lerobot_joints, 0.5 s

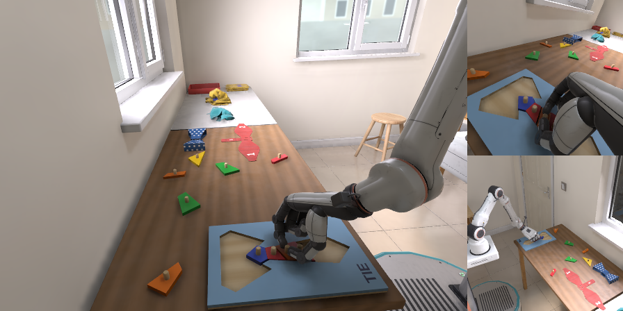R joints -29 43 117 99 -45 18, 627 149 19, 37 17 -91, 44 -90 1, 2, tips 24 49 154, 26 80 157, 9 64 88, -14 59 80, -31 59 72. Torso joints 535. Base. Camera 726 580 476, 3 -90 -43, -100 -1 -4
{"j1.pos": -28.6, "j2.pos": 42.6, "j3.pos": 116.8, "j4.pos": 98.9, "j5.pos": -44.7, "j6.pos": 17.6, "grip.pos": 1, "thumb_x.pos": 24.4, "thumb_y.pos": 48.9, "thumb_z.pos": 154.1, "index_x.pos": 26.2, "index_y.pos": 79.6, "index_z.pos": 157.0, "middle_x.pos": 9.0, "middle_y.pos": 63.9, "middle_z.pos": 88.5, "ring_x.pos": -13.8, "ring_y.pos": 59.5, "ring_z.pos": 79.7, "little_x.pos": -31.0, "little_y.pos": 59.1, "little_z.pos": 72.1, "t1.pos": 534.8, "forward.pos": 0.0, "left.pos": 0.0, "turn_left.pos": 0.0}

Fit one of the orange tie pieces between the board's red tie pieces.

{"j1.pos": -28.6, "j2.pos": 40.0, "j3.pos": 117.7, "j4.pos": 101.1, "j5.pos": -44.7, "j6.pos": 14.7, "grip.pos": 13, "thumb_x.pos": 24.4, "thumb_y.pos": 39.8, "thumb_z.pos": 155.0, "index_x.pos": 24.2, "index_y.pos": 92.7, "index_z.pos": 156.0, "middle_x.pos": 9.1, "middle_y.pos": 63.6, "middle_z.pos": 99.0, "ring_x.pos": -13.8, "ring_y.pos": 58.4, "ring_z.pos": 84.6, "little_x.pos": -31.1, "little_y.pos": 57.8, "little_z.pos": 78.4, "t1.pos": 534.8, "forward.pos": 0.0, "left.pos": 0.0, "turn_left.pos": 0.0}
